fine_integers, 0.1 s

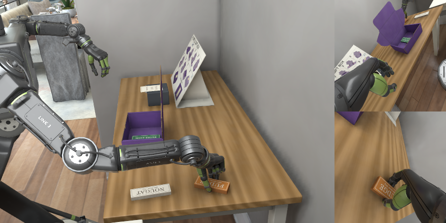R 591 -418 17, 18 -15 -97, 67 74 2, 40, tips 15 17 124, 24 72 125, 6 72 125, -10 41 57, -22 41 52. L 360 293 208, 1 0 -100, -70 71 -1, 26, tips 15 -27 124, 23 -67 125, 7 -68 126, -10 -40 66, -21 -38 59. Base. Camera 218 -1157 701, 27 85 -45, 94 -33 -6
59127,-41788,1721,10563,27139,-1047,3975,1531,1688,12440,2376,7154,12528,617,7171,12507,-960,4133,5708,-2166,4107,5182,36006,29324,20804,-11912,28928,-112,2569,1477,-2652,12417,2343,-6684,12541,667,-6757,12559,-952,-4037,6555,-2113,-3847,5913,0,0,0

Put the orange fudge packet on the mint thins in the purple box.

59163,-41801,1791,10562,27138,-1043,2499,1632,3797,12032,2262,6106,12307,635,6118,12193,-1060,4233,5608,-2166,4207,5082,35997,29327,20808,-11911,28923,-114,2532,1443,-2683,12409,2341,-6690,12540,670,-6763,12557,-958,-4064,6548,-2092,-3850,5919,15,3,-2
